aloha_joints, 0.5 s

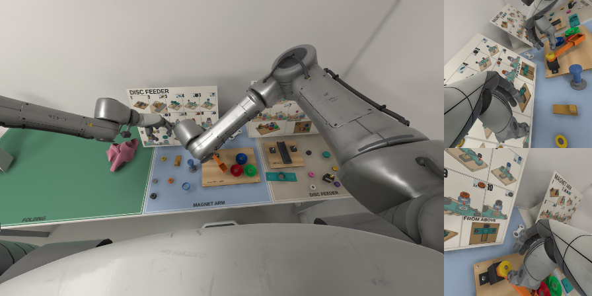R joints 86 19 -106 115 60 -97 164, 519 11 114, 1 0 -100, 71 -70 0, 40, tips 14 23 134, 26 79 135, 7 79 135, -11 43 71. L joints 88 69 -128 114 37 -3 44, 576 239 132, 0 -1 -100, -51 86 -1, 41, tips 14 -22 134, 25 -79 136, 7 -80 135, -11 -43 71. Torso joints 807. Base. Head -5 57. Camera 126 -3 692, 54 -5 -84, -9 -100 0
[1.531, 1.199, -2.232, 1.981, 0.654, -0.044, 0.776, 0.40, 0.014, -0.022, 0.134, 0.025, -0.079, 0.136, 0.007, -0.080, 0.135, -0.011, -0.043, 0.071, 1.493, 0.339, -1.848, 2.000, 1.040, -1.700, 2.864, 0.39, 0.014, 0.023, 0.134, 0.026, 0.079, 0.135, 0.007, 0.079, 0.135, -0.011, 0.043, 0.071, 0.807, 0.000, 0.000, 0.000, -0.088, 0.994]

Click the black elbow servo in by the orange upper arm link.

[1.525, 1.199, -2.228, 1.980, 0.652, -0.045, 0.775, 0.40, 0.014, -0.022, 0.134, 0.025, -0.079, 0.136, 0.007, -0.080, 0.135, -0.011, -0.043, 0.071, 1.508, 0.603, -1.931, 2.107, 0.922, -1.579, 2.738, 0.39, 0.014, 0.022, 0.134, 0.026, 0.079, 0.135, 0.007, 0.079, 0.135, -0.011, 0.043, 0.072, 0.808, 0.000, 0.000, 0.000, -0.087, 0.994]
